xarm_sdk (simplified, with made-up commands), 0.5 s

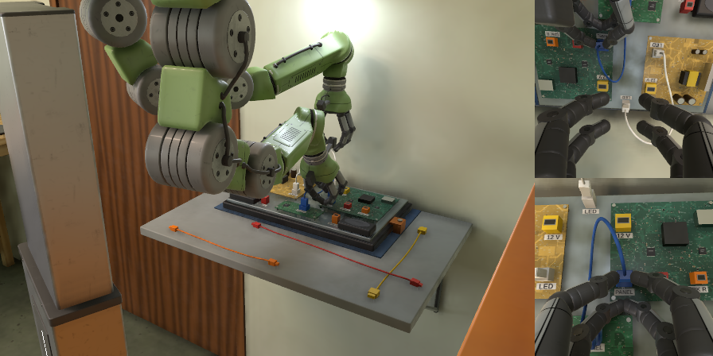R 549 70 71, 45 20 -87, 40 -92 -1, 9, tips 19 -11 144, 18 14 145, -18 4 146, -18 -5 145. L 622 149 179, 0 2 -100, -42 91 2, 32, tips 18 24 146, 18 -24 146, -18 -24 146, -18 24 146. Base. Camera -249 -852 618, 51 77 -38, 83 -55 0
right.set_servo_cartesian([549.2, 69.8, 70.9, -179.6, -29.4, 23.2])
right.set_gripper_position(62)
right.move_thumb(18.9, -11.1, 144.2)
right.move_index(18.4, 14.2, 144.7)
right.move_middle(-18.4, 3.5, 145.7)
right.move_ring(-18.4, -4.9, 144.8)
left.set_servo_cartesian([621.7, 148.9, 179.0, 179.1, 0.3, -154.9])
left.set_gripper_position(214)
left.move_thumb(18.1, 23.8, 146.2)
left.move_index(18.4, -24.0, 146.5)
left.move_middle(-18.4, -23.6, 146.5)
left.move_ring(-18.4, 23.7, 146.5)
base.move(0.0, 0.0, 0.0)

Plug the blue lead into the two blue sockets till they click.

right.set_servo_cartesian([545.1, 68.3, 64.5, -179.9, -24.1, 23.2])
right.set_gripper_position(0)
right.move_thumb(18.7, 27.2, 114.8)
right.move_index(18.4, -38.4, 97.6)
right.move_middle(-18.4, -47.6, 89.8)
right.move_ring(-18.4, 44.6, 92.4)
left.set_servo_cartesian([622.1, 148.5, 178.8, 179.0, 0.2, -154.9])
left.set_gripper_position(215)
left.move_thumb(18.0, 23.9, 146.2)
left.move_index(18.4, -24.6, 146.7)
left.move_middle(-18.4, -23.8, 146.4)
left.move_ring(-18.4, 23.8, 146.4)
base.move(0.1, -0.1, 0.0)
